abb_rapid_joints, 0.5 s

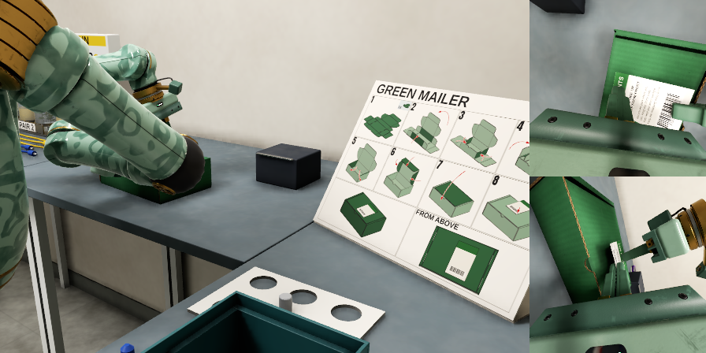R joints 56 9 -91 103 10 -105 34, 500 52 96, 95 12 -30, 31 -4 95, 0. L joints 73 17 -68 74 92 -93 -19, 593 47 88, 21 -26 -94, -97 10 -24, 0. Torso joints 342. Base. Camera -252 -832 392, 77 56 -30, 58 -81 -1
T_ROB_R: MoveAbsJ [56.0,9.3,-90.7,103.2,10.0,-105.0,34.4], vmax, fine, tool0;
T_ROB_R: g_MoveTo 0.3;
T_ROB_L: MoveAbsJ [73.4,17.2,-67.8,74.1,92.1,-92.6,-18.8], vmax, fine, tool0;
T_ROB_L: g_MoveTo 0.0;
Set_torso [342.2];
Set_base [0.0,0.0,0.0];

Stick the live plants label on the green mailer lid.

T_ROB_R: MoveAbsJ [56.4,9.7,-91.1,105.1,11.3,-107.1,35.2], vmax, fine, tool0;
T_ROB_R: g_MoveTo 15.3;
T_ROB_L: MoveAbsJ [73.2,17.4,-67.9,74.3,92.0,-92.5,-18.8], vmax, fine, tool0;
Set_base [0.2,0.1,0.0];
